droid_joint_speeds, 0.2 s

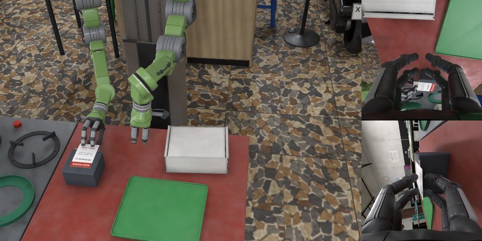R joints -27 -13 4 84 -91 -25 -71, 552 -63 76, 97 9 -21, -21 -1 -98, 12, tips 18 -15 147, 18 14 147, -18 8 143, -18 -15 147. L joints -2 6 45 58 134 141 -40, 551 148 156, 0 -14 -99, 98 17 -3, 13, tips 18 14 147, 18 -14 146, -18 -14 147, -18 14 146. Torso joints 845. Base. Camera 1512 566 1179, -71 -20 -68, -23 97 -4

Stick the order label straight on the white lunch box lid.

[0.00, 0.00, 0.00, -0.01, -0.01, -0.01, 0.01, 0.88, 0.000, 0.004, -0.005, 0.000, -0.005, -0.002, 0.000, 0.019, 0.003, 0.000, 0.014, -0.007, 0.00, 0.00, 0.00, 0.00, 0.00, 0.00, 0.00, 0.90, 0.000, 0.000, 0.000, 0.000, 0.000, 0.000, 0.000, 0.000, 0.000, 0.000, 0.000, 0.000, 0.000, 0.000, 0.000, 0.00]
